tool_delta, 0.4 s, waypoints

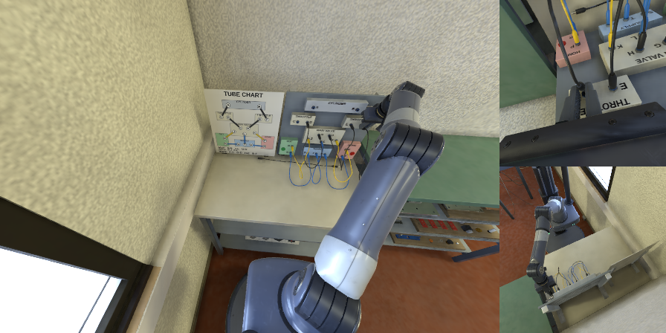R 526 455 646, 4 88 47, -100 0 9, 11. Camera 1486, 0 75 66, 100 0 0

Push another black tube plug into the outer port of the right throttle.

R524534387492497488489
